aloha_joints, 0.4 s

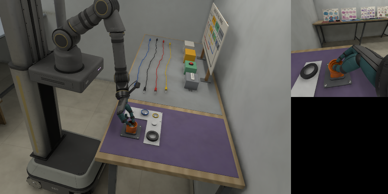R joints -1 42 -12 125 68 -42 50, 462 -201 54, 69 -24 -69, -35 -94 -3, 5, tips 13 26 104, 13 52 105, 5 37 61. Torso joints 576. Base. Camera 603 -883 701, -11 80 -58, 97 23 13
[-0.026, 0.732, -0.204, 2.174, 1.179, -0.734, 0.870, 0.06, 0.013, 0.026, 0.104, 0.013, 0.052, 0.105, 0.005, 0.037, 0.061, 0.576, 0.000, 0.000, 0.000]

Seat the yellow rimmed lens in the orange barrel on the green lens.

[-0.092, 0.669, -0.175, 2.195, 1.226, -0.759, 0.805, 0.07, 0.013, 0.027, 0.104, 0.012, 0.052, 0.105, 0.005, 0.037, 0.062, 0.576, 0.000, 0.000, 0.000]
